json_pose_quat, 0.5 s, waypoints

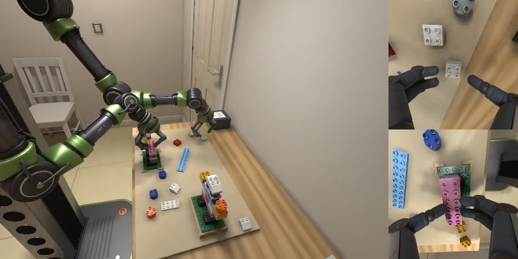R 383 31 86, 1 0 -100, -100 -6 -1, 21, tips 0 -19 129, 12 19 131, -12 19 131. L 662 142 50, 0 0 -100, 96 27 0, 48, tips 0 33 129, 12 -32 131, -12 -32 130. Base. Camera 409 -617 601, 21 81 -55, 97 -22 5
{"right": {"position": [0.383, 0.031, 0.086], "rotation": [0.004, -0.727, 0.687, -0.004], "gripper": 0.021, "thumb": [0.000, -0.019, 0.129], "index": [0.012, 0.019, 0.131], "middle": [-0.012, 0.019, 0.131]}, "left": {"position": [0.662, 0.142, 0.050], "rotation": [0.000, 0.603, 0.798, -0.002], "gripper": 0.048, "thumb": [0.000, 0.033, 0.129], "index": [0.012, -0.032, 0.131], "middle": [-0.012, -0.032, 0.130]}, "base": [0.000, 0.000, 0.000]}

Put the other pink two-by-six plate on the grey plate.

{"right": {"position": [0.383, 0.030, 0.076], "rotation": [0.008, -0.727, 0.687, -0.005], "gripper": 0.006, "thumb": [0.000, -0.016, 0.127], "index": [0.012, 0.016, 0.130], "middle": [-0.012, 0.016, 0.130]}, "left": {"position": [0.663, 0.142, 0.050], "index": [0.012, -0.032, 0.130]}}
